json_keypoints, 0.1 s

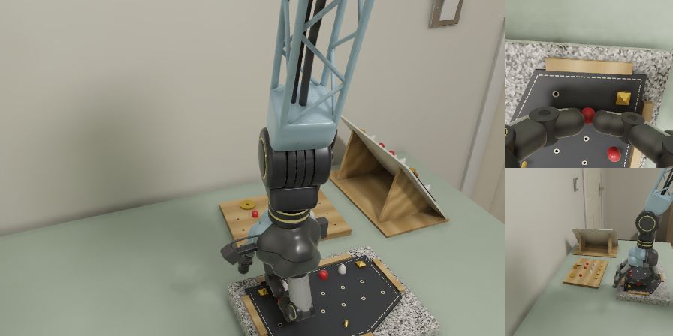R 639 -84 52, 5 -1 -100, 97 -22 6, 7, tips 0 -17 158, 30 95 176, 0 14 160, -30 95 176. Camera 204 274 640, 71 -49 -52, -57 -82 0
{"arm": {"points": [632.1, -83.0, 171.4, 625.6, -81.4, 50.9, 651.8, -87.3, 52.4], "thumb": [0.0, -16.5, 158.4], "index": [30.3, 95.4, 175.6], "middle": [0.0, 13.6, 160.5], "ring": [-30.3, 95.0, 176.2]}}

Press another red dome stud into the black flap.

{"arm": {"points": [632.2, -83.2, 163.4, 629.2, -82.3, 43.0, 648.7, -86.7, 44.2], "thumb": [0.0, -4.1, 150.8], "index": [30.3, 95.1, 175.9], "middle": [0.0, -4.8, 149.3], "ring": [-30.3, 94.8, 176.0]}}
